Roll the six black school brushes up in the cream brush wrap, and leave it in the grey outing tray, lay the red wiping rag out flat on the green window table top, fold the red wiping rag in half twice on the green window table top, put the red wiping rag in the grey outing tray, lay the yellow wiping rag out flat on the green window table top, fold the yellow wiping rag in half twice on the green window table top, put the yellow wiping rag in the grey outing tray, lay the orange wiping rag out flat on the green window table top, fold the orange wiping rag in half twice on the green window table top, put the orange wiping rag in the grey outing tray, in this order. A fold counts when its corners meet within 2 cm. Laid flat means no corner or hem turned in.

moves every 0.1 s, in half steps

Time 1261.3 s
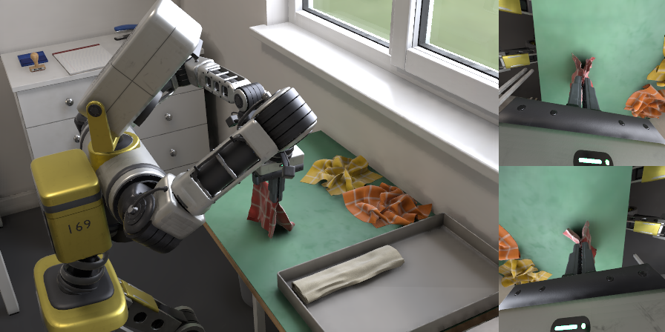C530 R504691544494599511411500455003e509605472 L494691563505599489590500544005e446637625

R500474500 L500474500e496480499
R498478499 L499478502500500500500
R501484498502500501500 L499484502
R503488499 L500488500
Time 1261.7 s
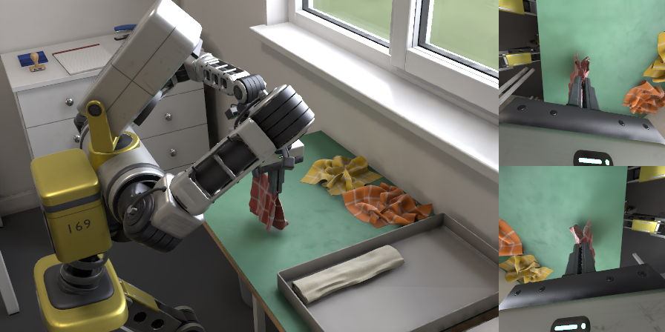C530 R504686544494599512411500455003e508603471 L494686563505599489590500544005e445634625

L500492500
R500498500
hold
hold
